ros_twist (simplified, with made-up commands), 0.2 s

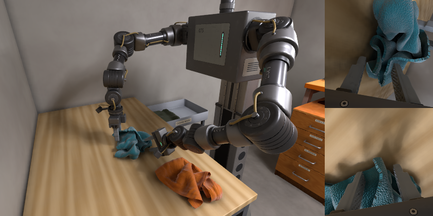R 563 -121 842, 0 0 -100, -46 -89 0, 47. L 455 19 837, 30 -80 -52, 18 -49 85, 42. Base. Camera 744 666 1320, -44 -81 -39, -88 48 0

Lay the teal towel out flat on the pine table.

right_twist: {linear: {x: -0.002, y: 0.000, z: -0.004}, angular: {x: 0.00, y: 0.00, z: 0.00}}
right_gripper: {position: 0.047}
left_twist: {linear: {x: 0.003, y: -0.006, z: 0.001}, angular: {x: 0.00, y: 0.00, z: 0.00}}
left_gripper: {position: 0.042}
cmd_vel: {linear: {x: 0.000, y: 0.000}, angular: {z: 0.00}}
